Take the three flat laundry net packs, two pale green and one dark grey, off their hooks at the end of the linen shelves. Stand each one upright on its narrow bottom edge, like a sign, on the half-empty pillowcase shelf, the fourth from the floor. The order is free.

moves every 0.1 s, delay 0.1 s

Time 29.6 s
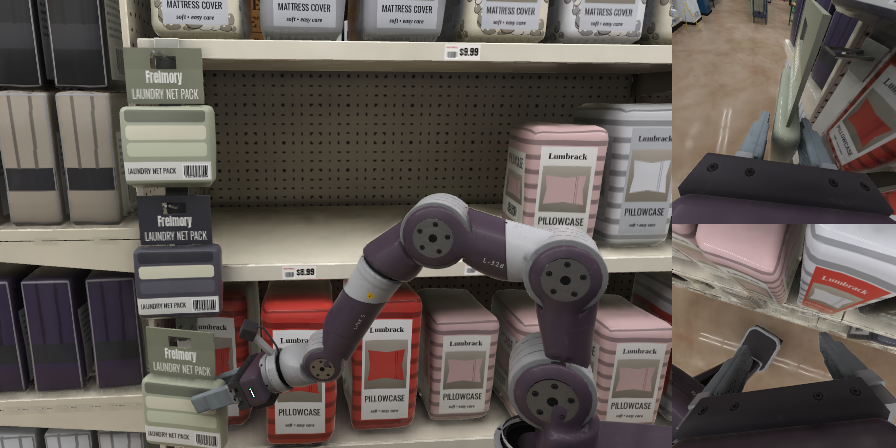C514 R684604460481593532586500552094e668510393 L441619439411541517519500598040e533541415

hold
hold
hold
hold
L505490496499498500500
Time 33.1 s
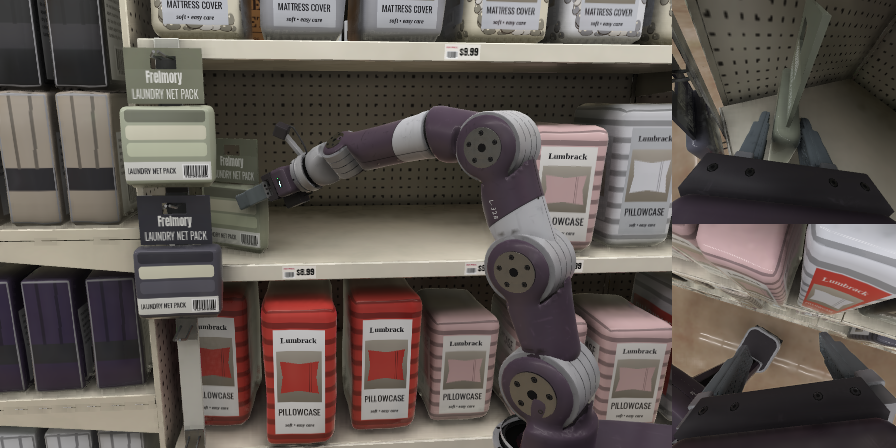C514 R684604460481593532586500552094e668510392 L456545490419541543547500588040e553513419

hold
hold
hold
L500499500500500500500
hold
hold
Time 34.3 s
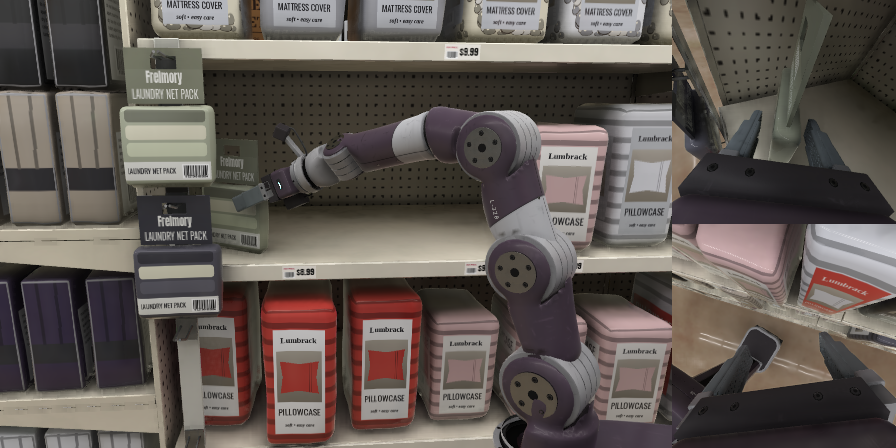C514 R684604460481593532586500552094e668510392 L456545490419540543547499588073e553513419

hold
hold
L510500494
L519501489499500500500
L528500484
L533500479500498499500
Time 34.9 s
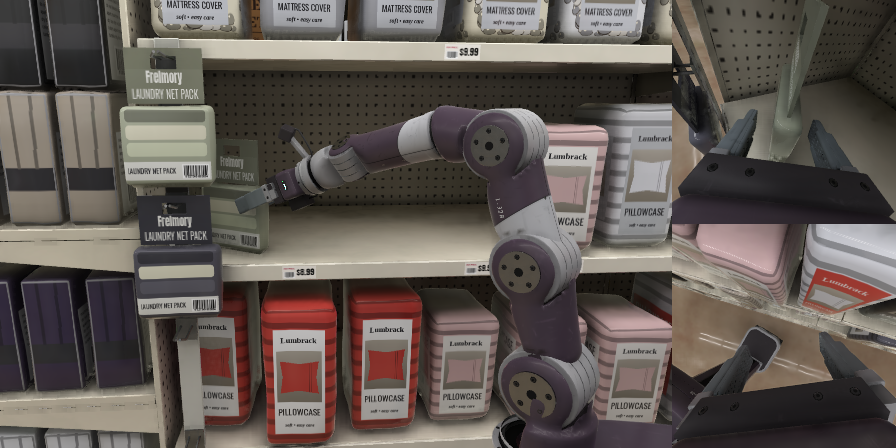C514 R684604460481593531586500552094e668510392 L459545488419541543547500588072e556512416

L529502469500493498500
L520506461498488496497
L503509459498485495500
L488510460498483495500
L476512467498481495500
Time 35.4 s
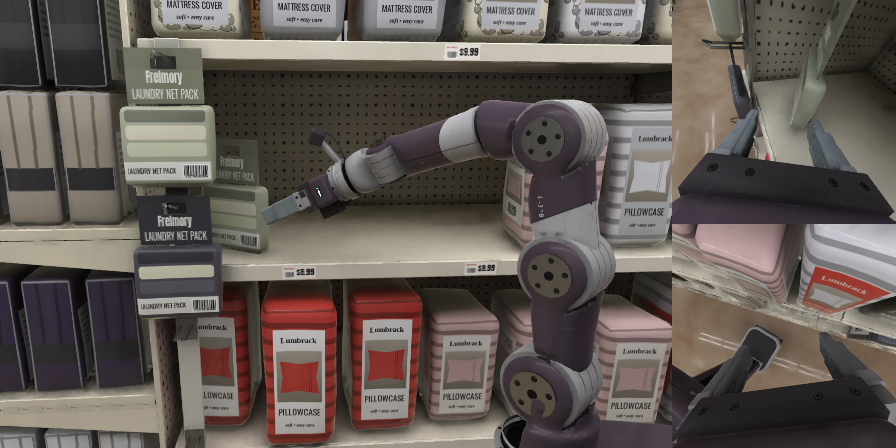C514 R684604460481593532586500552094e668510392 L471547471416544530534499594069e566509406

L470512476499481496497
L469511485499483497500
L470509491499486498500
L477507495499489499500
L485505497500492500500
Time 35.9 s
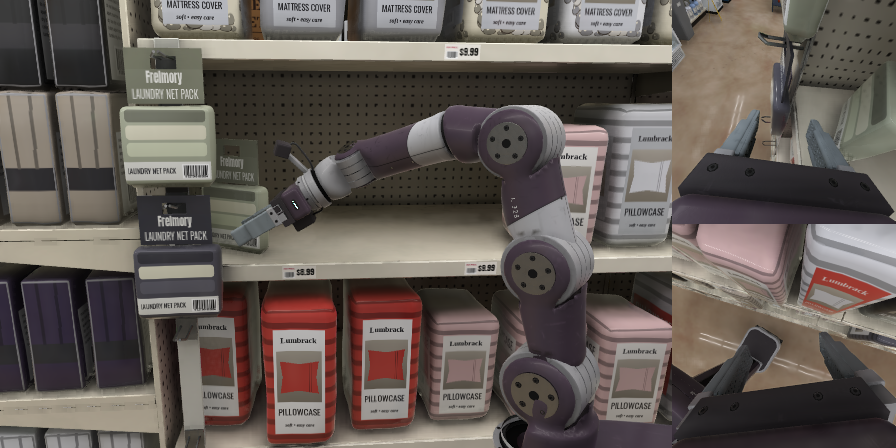C514 R684604460481593532586500552094e668510392 L456554460414551503504500600066e557511414

L493502498500496500500
L498499498
hold
hold
L493505499
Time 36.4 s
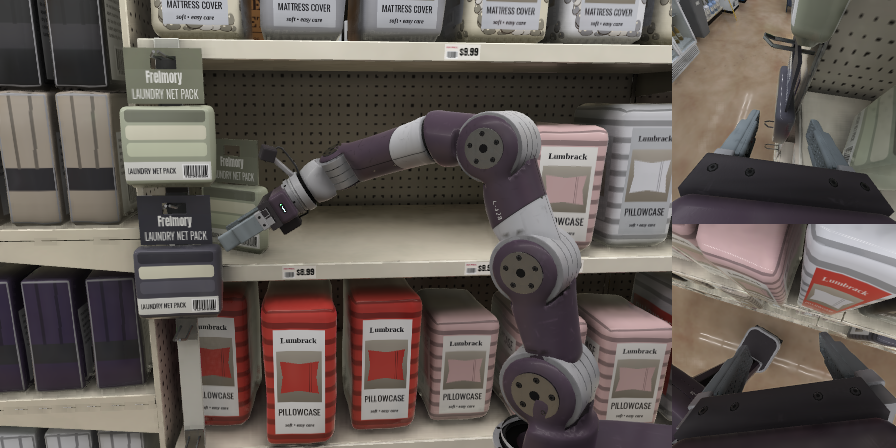C514 R684604460481593532586500552094e668510392 L451555459414552497496500600066e552513418

L485511498500500500497
L479516497
L478518498500500500493
L481515498
L487509498
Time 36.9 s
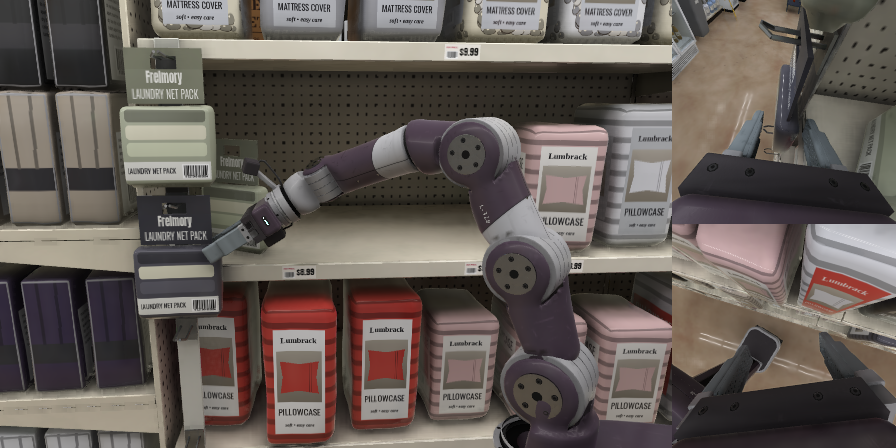C514 R684604460481593532586500552094e668510392 L443562459415552497496500600056e546516421

L495504498
hold
hold
L501499499500500500477
hold
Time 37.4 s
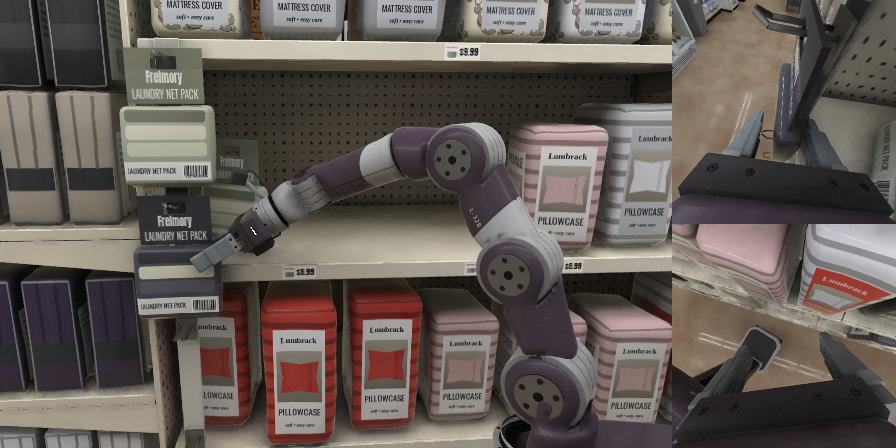C514 R684604460481593532586500552094e668510392 L439564458414552497496500600056e543517422

hold
L501499499
hold
hold
L502495494
L502492488500500500504
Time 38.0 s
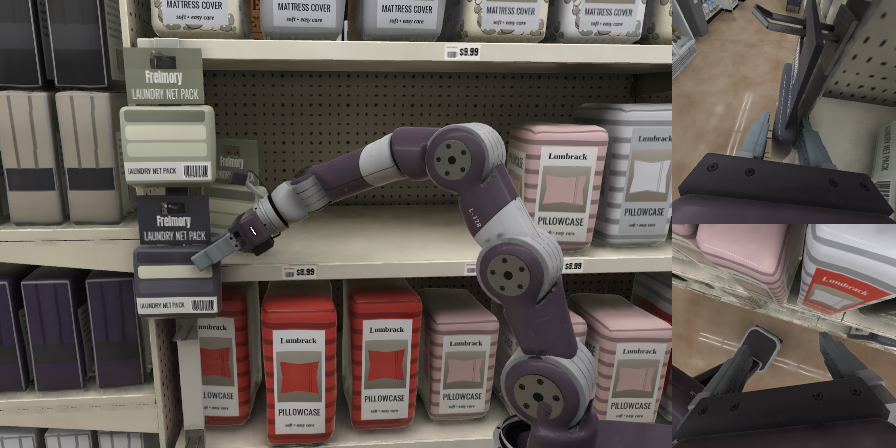C514 R684604460481593532586500552094e668510392 L439564458415552497497500600040e543517422

L502492482
L504494477
L506493475
L509490475
L510490479
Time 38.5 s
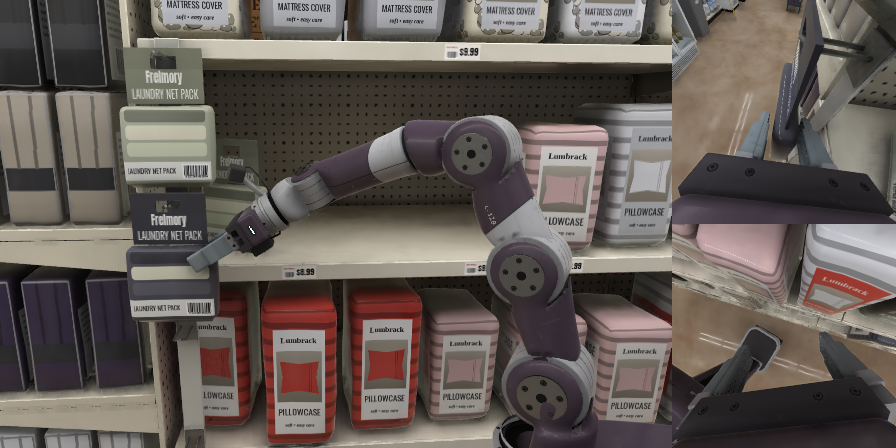C514 R684604460481593532586500552094e668510392 L441561448415552497497500600040e547515416

L509492484
L506496491
hold
L500499500
hold
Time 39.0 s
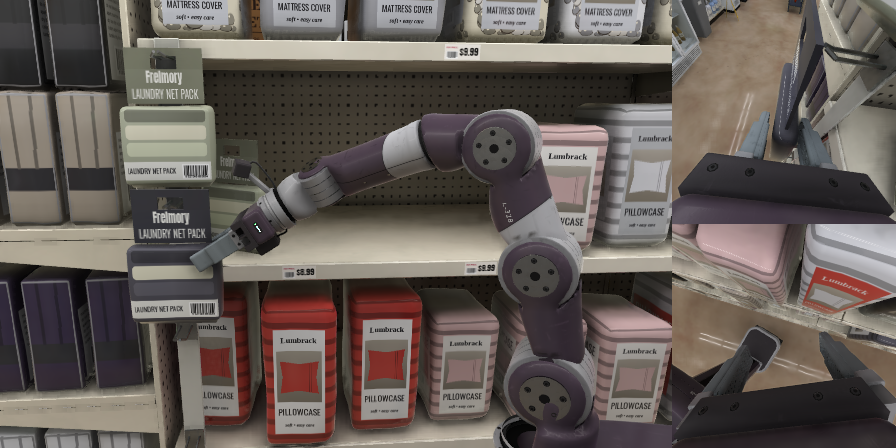C514 R684604460481593532586500552094e668510392 L443559442415552497496501600040e552512412

L503498499501500501500
L512495498
L523491496500501500500
L535487496499501499500
L545484498499502498500
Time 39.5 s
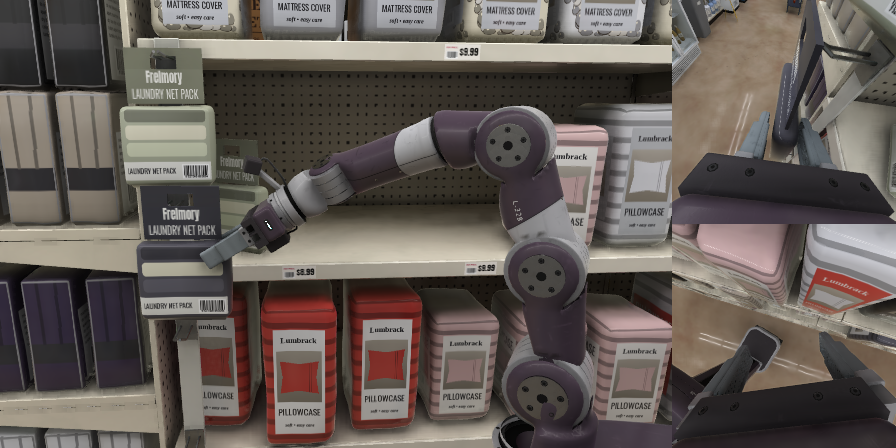C514 R683604460481593532586500552094e668510392 L449557441414552498497500600040e556511410

L550481503500504498500
L551479509500506499500
L549476515500507500500
L547475519500508500500
L544475525500510501500
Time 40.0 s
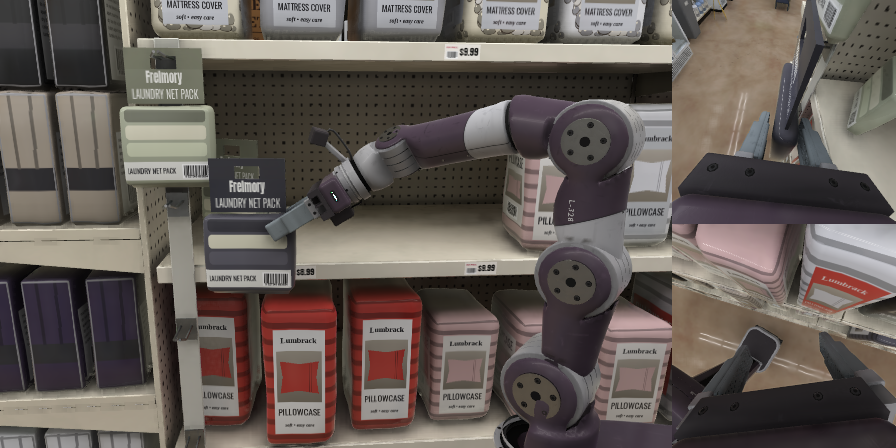C514 R684604460481593532586500552094e668510392 L476546446415552505506501600040e574509399

L542476530500512501500
L540480537501514501500
L536486543501515500500
L530493549501515499500
L522499554501515499500
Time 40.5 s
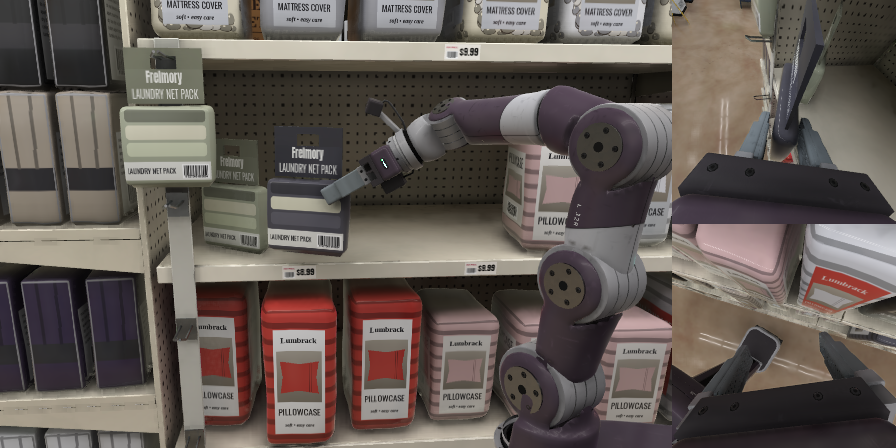C514 R684604460481593532586500552094e668510392 L497536464418551525529501596040e577510390

L508504553501513499500
L494507549501511499500
L483507537500507500500
L477507524500504501500
L479507513
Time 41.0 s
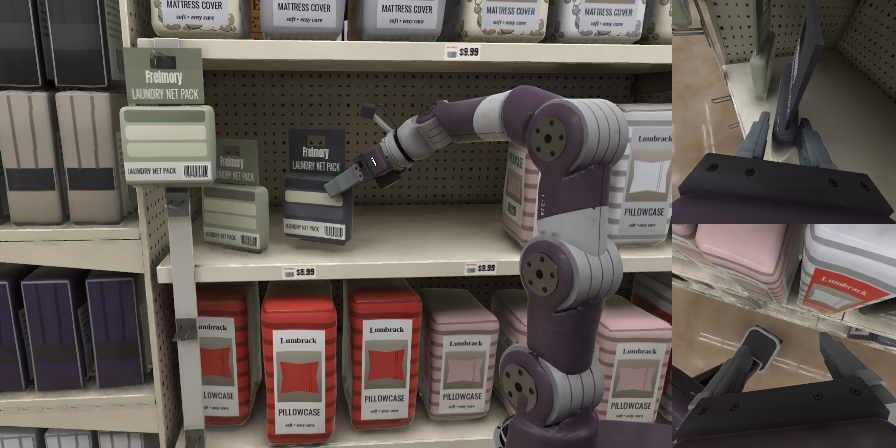C514 R684604460481593532586500552094e668510392 L496539488424553539546500589040e570509402

L484507507
L492507503501500501500
L497507500
L500504499
hold
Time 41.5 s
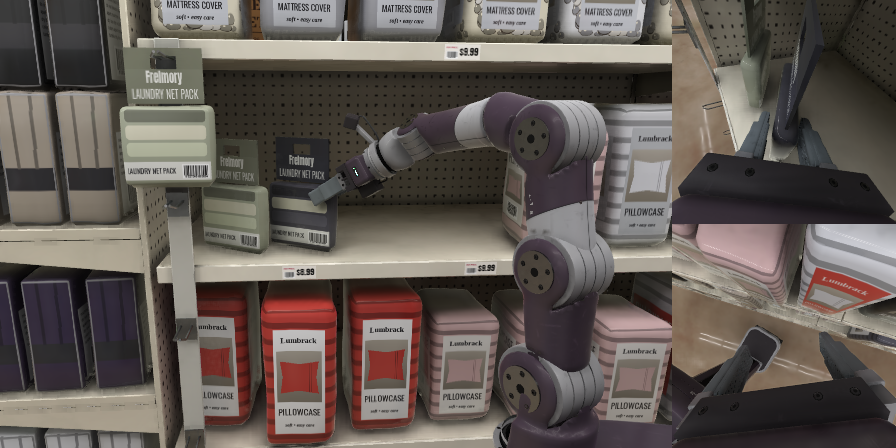C514 R684604460481593532586500552094e668510392 L490543491424552540547500589040e567510408

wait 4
L500499499
hold
hold
L500499499
L500501499
L500503499
L501499499
L500499499
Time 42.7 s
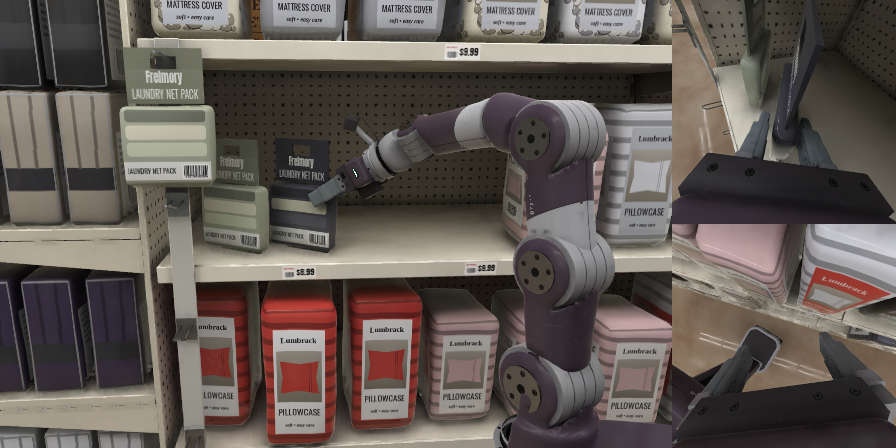C514 R684604460481593532586500552094e668510392 L490544491424551540547500588040e567510408

hold
hold
hold
hold
L501499499500500500532
hold
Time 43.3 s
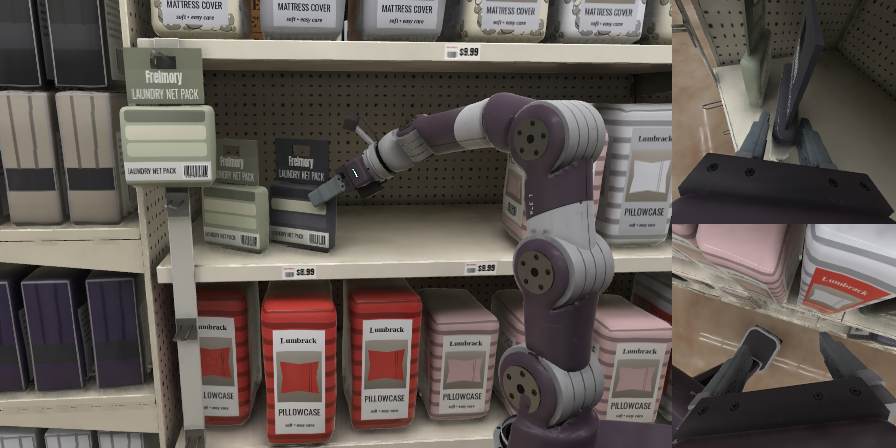C514 R684604460481593532586500552094e668510392 L490544491424552540547500588040e567510408

hold
hold
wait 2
L508498494
L517496490
L526493485
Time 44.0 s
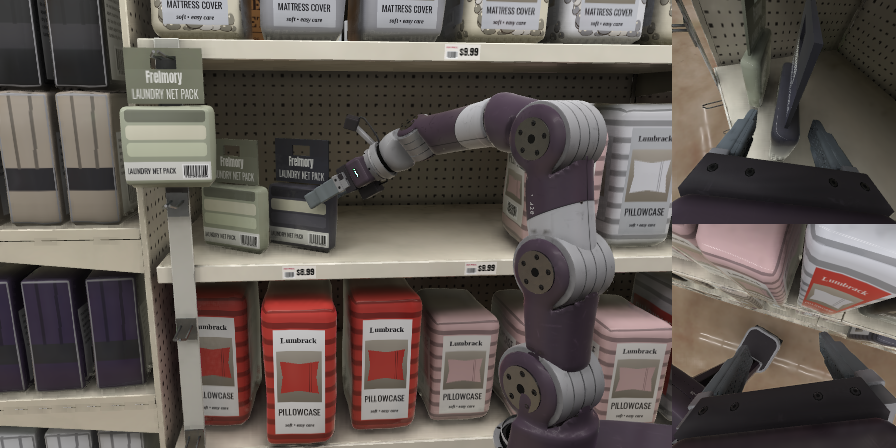C514 R684604460481593532586500552094e668510392 L491544491424552540547500588072e568509407

L529490481500499500500
L524482474500497500500
L513475468500494501497
L493473467500490501500
L475474468501487501500
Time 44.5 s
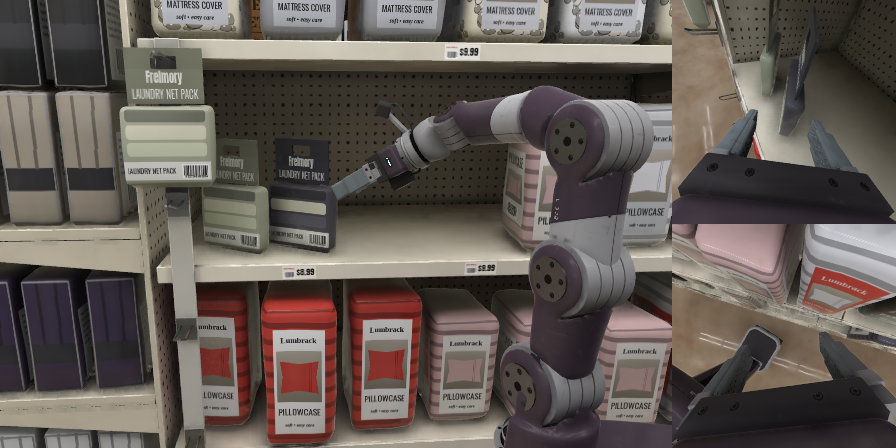C514 R684604460481593532586500552094e668510392 L503536479422550537543500590069e574510394

L461479474500487501500
L454484480500487501500
L451488484500486502500
L450491486500487503497
L449492487500487503500
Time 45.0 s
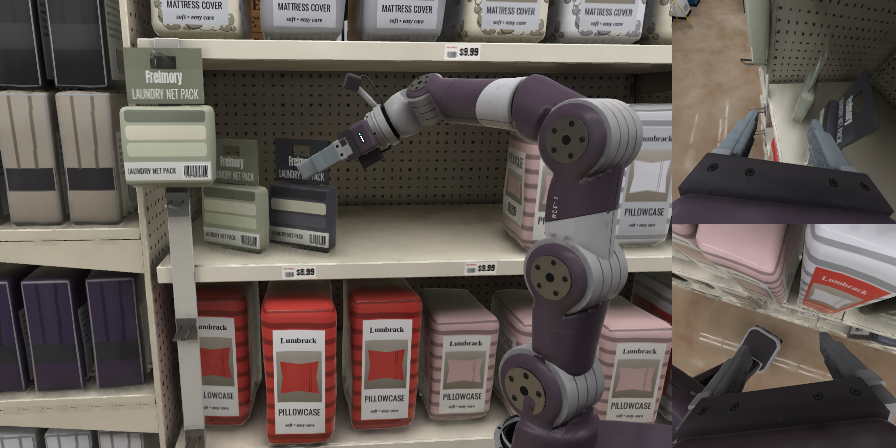C514 R684604460481593532586500552094e668510392 L484526466415549519521499598069e572509400

L450492487500488502500
L455494488500489502500
L462495489500491503500
L472496492500493503500
L481496494500495502500
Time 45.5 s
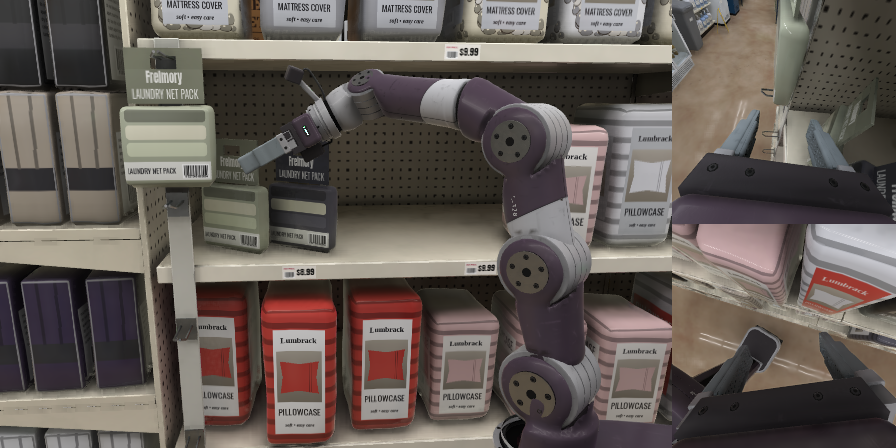C514 R684604460481593532586500552094e668510392 L459523460412547501501500600066e559511414

L491497496
hold
hold
hold
hold
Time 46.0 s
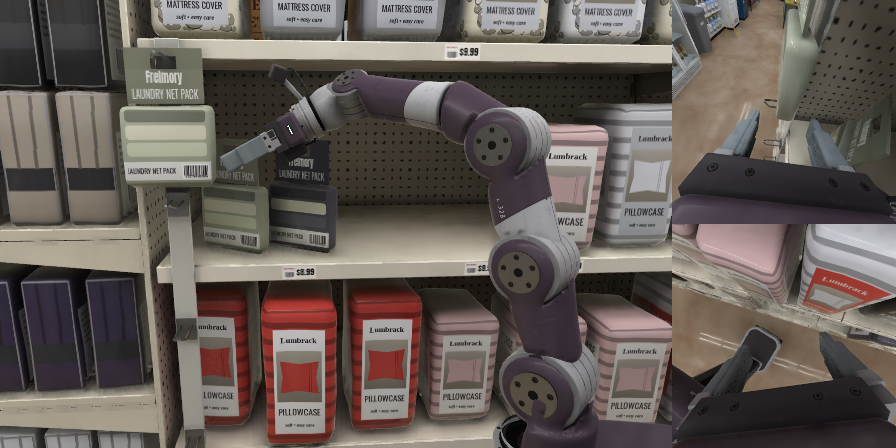C514 R684604460481593532586500552094e668510392 L454522459411545497497500600066e555512416

hold
L491499499
L481499498
L474500498
L472500498500500500491
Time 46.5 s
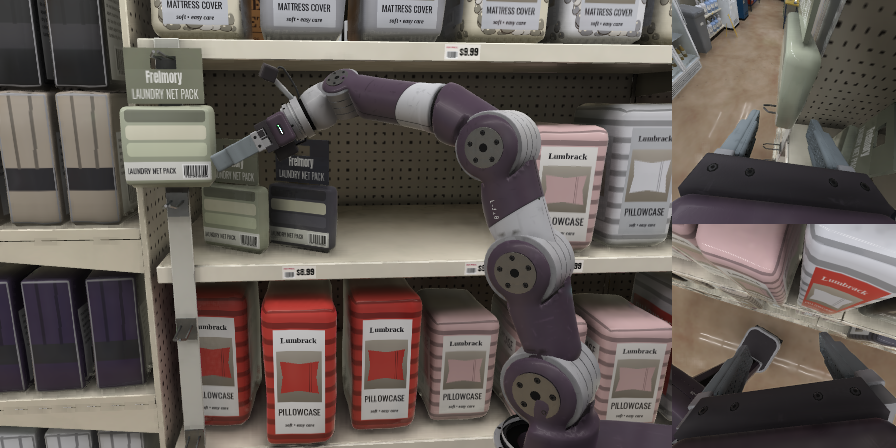C514 R684604460481593532586500552094e668510392 L449522459411545497497500600066e552513418

L476499498
L484499498
L493499499
hold
hold
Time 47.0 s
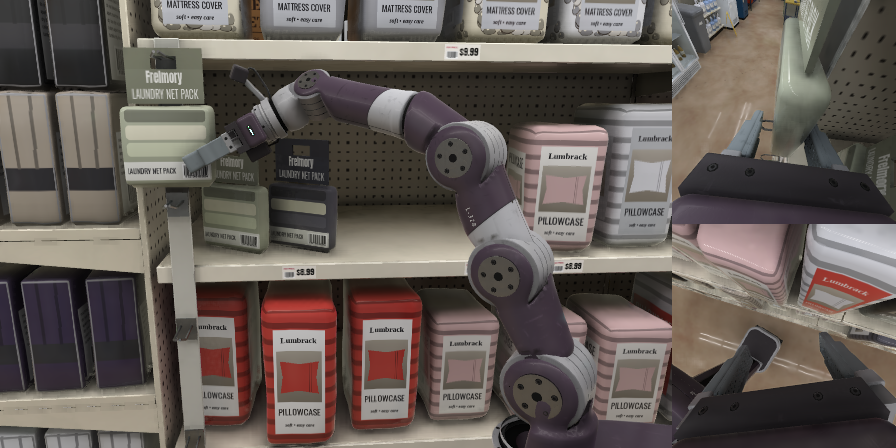C514 R684604460481593532586500552094e668510392 L439522459411546497496500600057e544516422

L502498499500500500476
hold
hold
hold
hold
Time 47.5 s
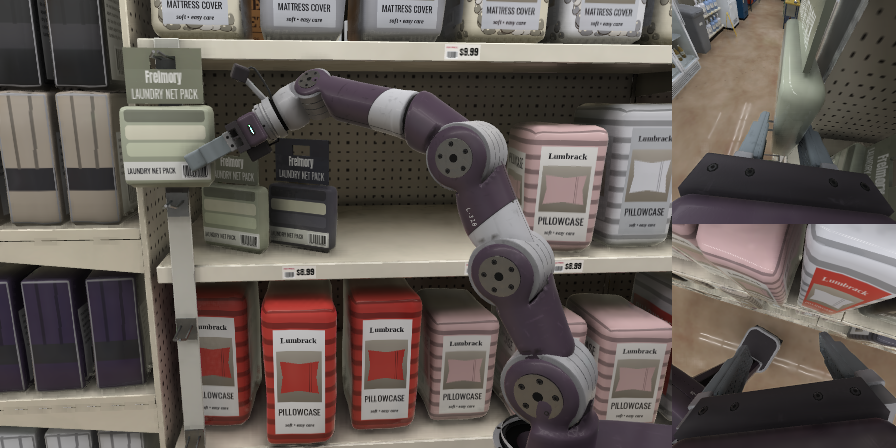C514 R684604460481593532586500552094e668510392 L439522459411545497497500600041e543517422

hold
hold
L502499499500500500504
hold
L502499499
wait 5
L502496494
L502493488
L503492481
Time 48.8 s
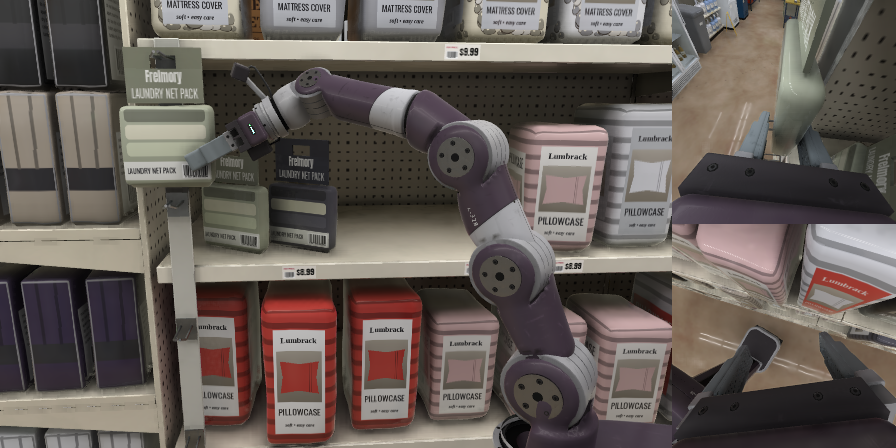C514 R684604460481593532586500552094e668510392 L439521457411546497497501600041e544516422

L504493476
L506494474
L508494474
L510496478
L510498483
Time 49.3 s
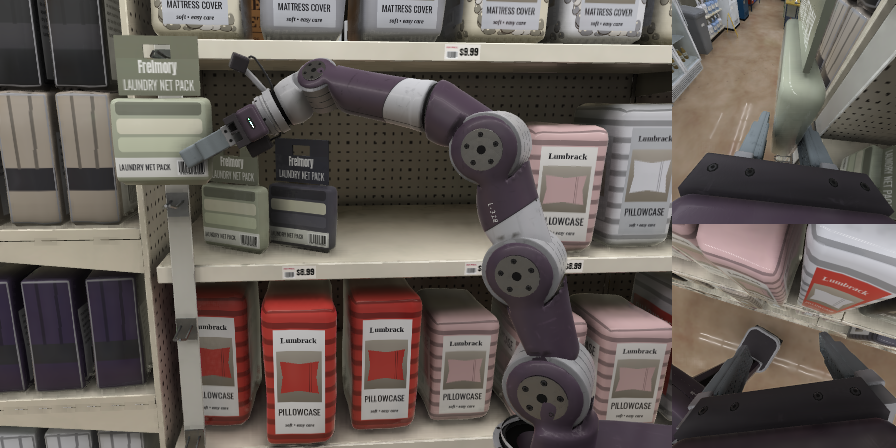C514 R684604460481593532586500552094e668510392 L442519445411545497497500600041e549513415

L507499491
L503499497
hold
hold
hold
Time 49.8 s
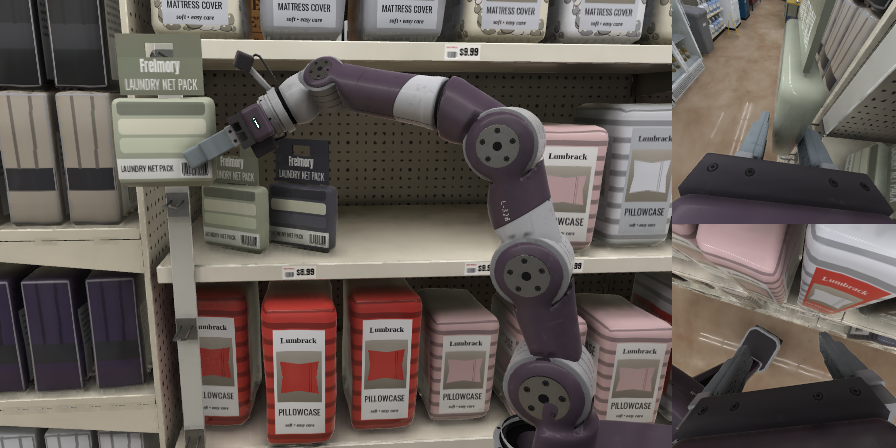C514 R684604460481593532586500552094e668510392 L444519442411546497496501600041e553512412

L512499498501500501500
L524500497
L537500497501501501500
L545501499501502501500
L551505502501503501500
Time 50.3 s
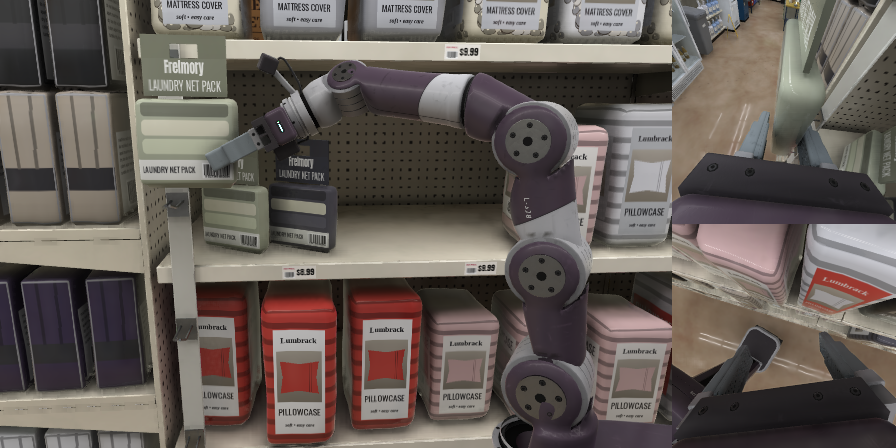C514 R684604460481593532586500552094e668510392 L455520441410544498498499600041e561510408

L553509506501504500500
L552511510500504499500
L551513512499505499500
L550515514499506499500
L550516515500507499500
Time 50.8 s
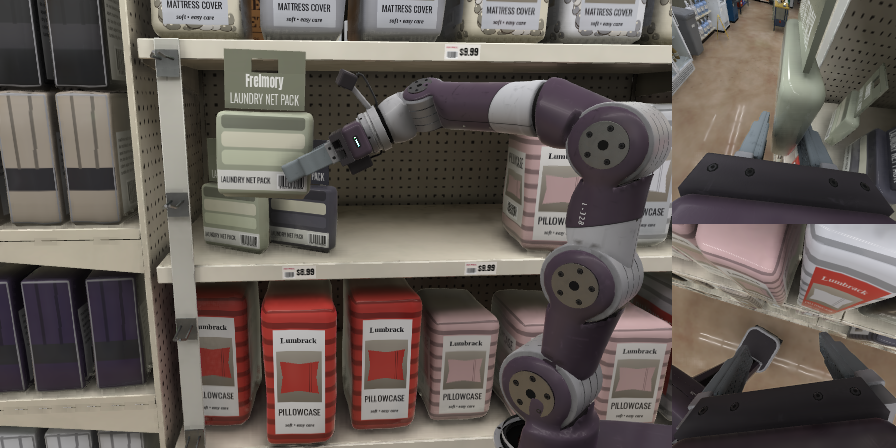C514 R684604460481593532586500552094e668510392 L482525446410543505505499600041e578510394

L549517516499507499500
L549517517499507498500
L548518519499508498500
L548518520499508499500
L547519522499509499500
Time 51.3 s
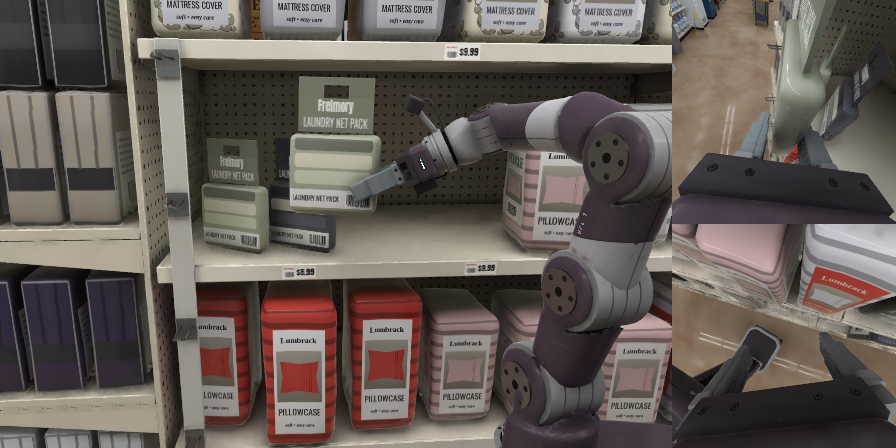C514 R684604460481593532586500552094e668510392 L509535455412544517519500598041e577512380

L545519525499509499500
L541519530499509499500
L537520536500510499500
L530520543500511499500
L520521546500510499500
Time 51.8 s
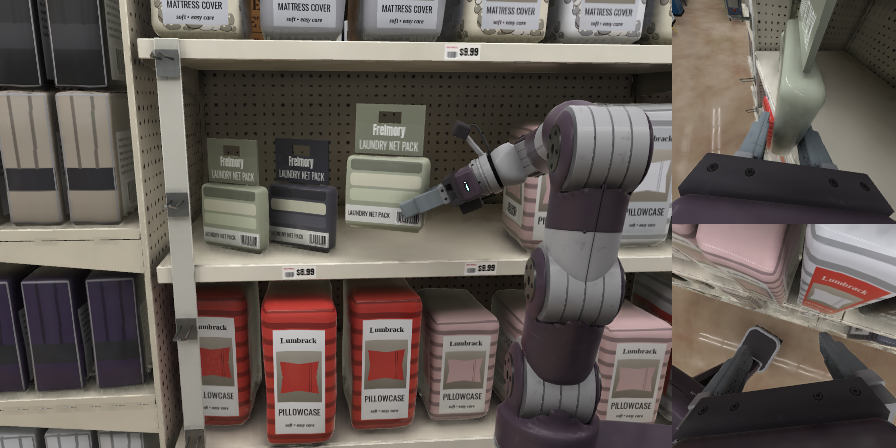C514 R684604460481593532586500552094e668510392 L531545471416545531535500594041e568511385

L505520544500508500500
L491519538500507500500
L481515528500505500500
L477511518
L481510510501501500500
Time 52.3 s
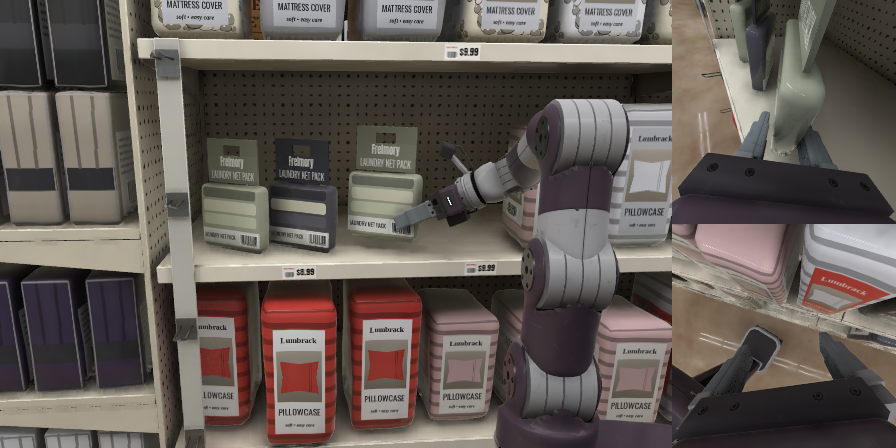C514 R684604460481593532586500552094e668510392 L529555491421546541546501589041e571509401

L487510505
L493509502
L497507501
L499504500
L500501499
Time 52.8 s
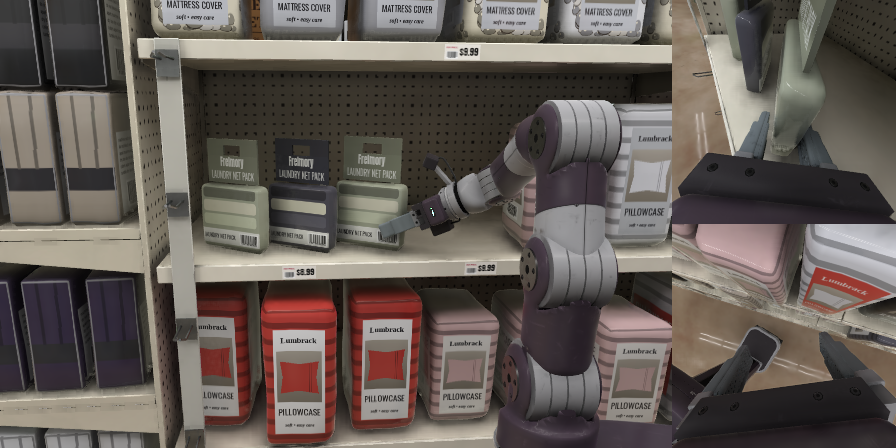C514 R684604460481593532586500552094e668510392 L524560493421545542547500588041e571510405

hold
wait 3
L499499499
hold
L499499499
hold
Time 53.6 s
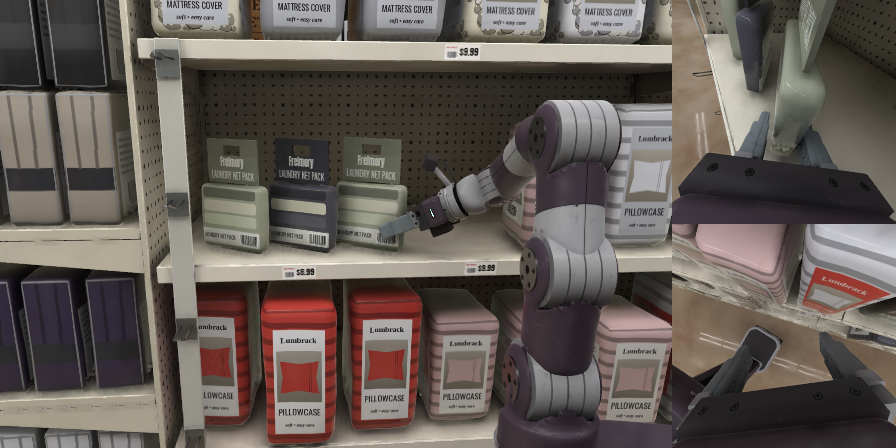C514 R684604460481593532586500552094e668510392 L524560493421545541547500588041e571510405

hold
hold
L500501499
L500503499
L500504499
L500499499
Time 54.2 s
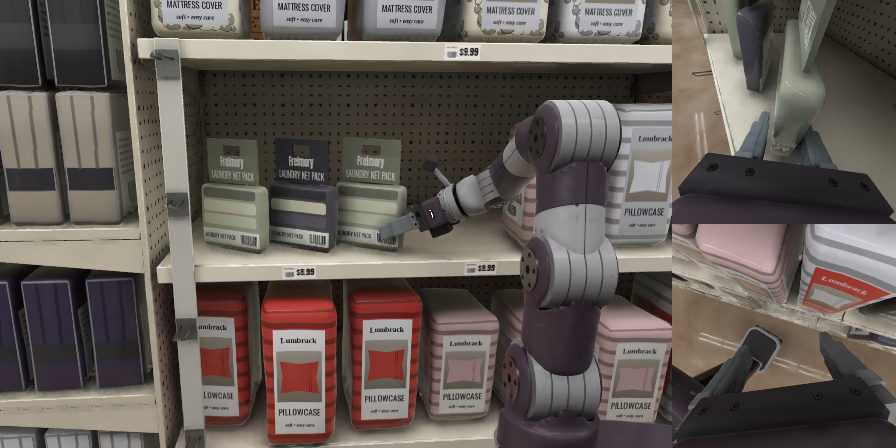C514 R684604460481593532586500552094e668510392 L523561493421545542546499589041e571510406

hold
hold
hold
hold
hold
L500499499500500500531
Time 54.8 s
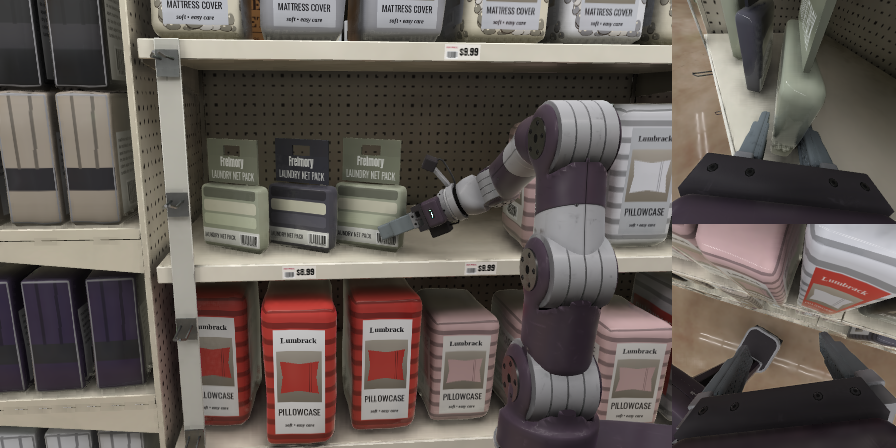C514 R684604460481593532586500552094e668510392 L523561493421545541547500588041e571510405

hold
hold
hold
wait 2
L509500495
L518499489500500500503
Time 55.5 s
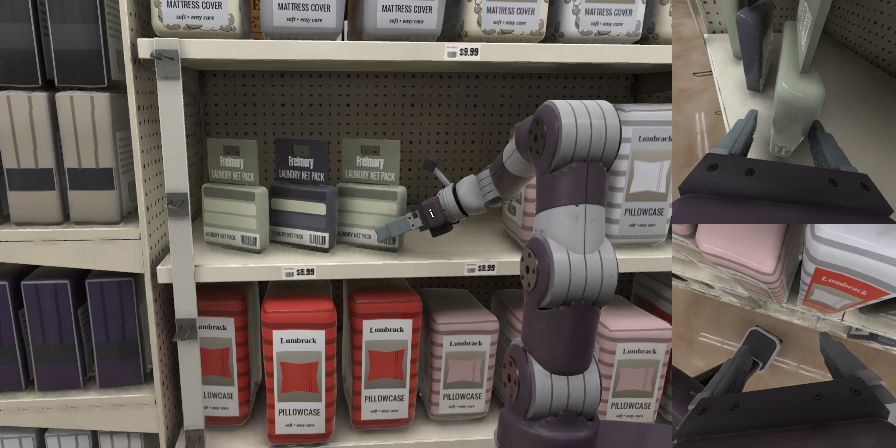C514 R684604460481593532586500552094e668510392 L523561493421545541547500588072e571510405

L526498484
L530497480500500500514
L529496476
L524494474500500500507
L517495478
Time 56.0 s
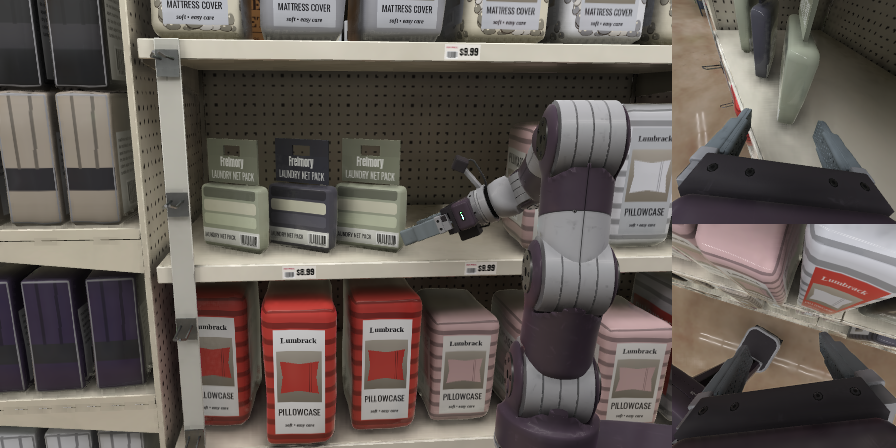C514 R684604460481593532586500552094e668510392 L537560484421545542547500588087e570510398

L511496484
L505497491499500500500
hold
hold
L500500500
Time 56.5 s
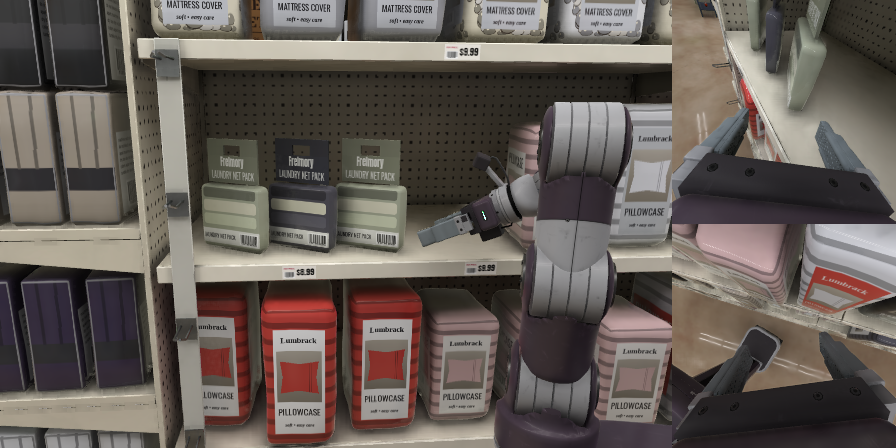C514 R684604460481593532586500552094e668510392 L542558477421545542547500588094e567510392

hold
hold
hold
hold
hold
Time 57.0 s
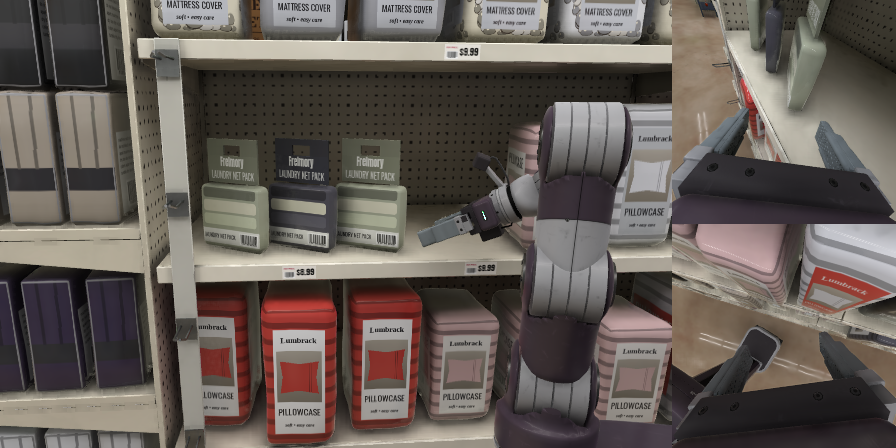C514 R684604460481593532586500552094e668510392 L542558477421545542547500588094e567510392

hold
hold
hold
hold
hold
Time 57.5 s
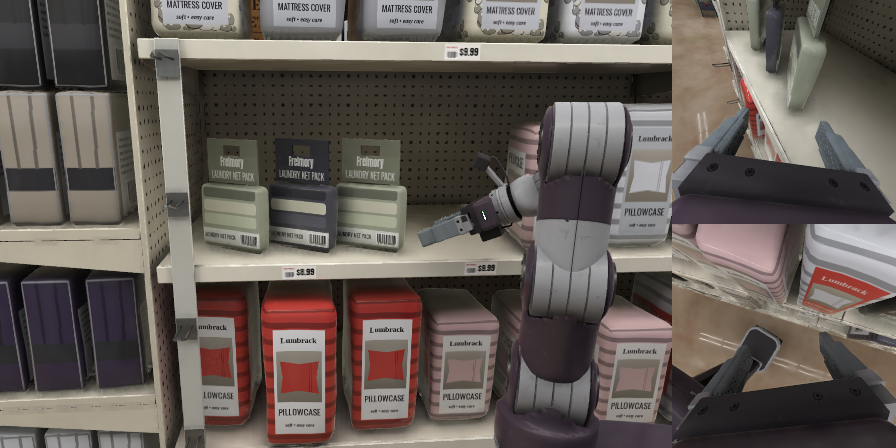C514 R684604460481593532586500552094e668510392 L542558477421545542547500588094e567510392

done
